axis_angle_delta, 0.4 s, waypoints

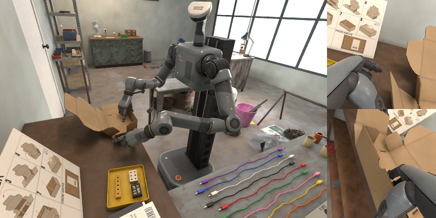R 496 -63 13, 0 0 -100, 72 69 0, 78, tips 18 -18 118, 29 109 122, 6 44 75, -13 40 67. L 574 236 73, 28 -72 -63, -93 -38 1, 71, tips 15 13 122, 29 -105 124, 6 -44 75, -13 -40 67. Base. Camera 686 891 614, -38 -78 -49, -91 41 4

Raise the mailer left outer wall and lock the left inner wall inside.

right position: 2.3 0.1 -0.6; rotation: -0.48 0.83 0.29 2.0; gripper: 7.3; thumb: -0.2 0.1 0.0; index: 0.0 -0.5 0.1; middle: 0.0 0.0 0.1; ring: 0.0 0.0 0.0
left position: 5.1 -2.9 -0.2; rotation: -0.51 0.83 -0.23 26.7; gripper: 7.0; thumb: 0.3 -0.1 0.1; index: 0.0 0.0 0.0; middle: 0.0 0.0 0.1; ring: 0.0 0.0 0.0
base: 0.0 0.0 0.0
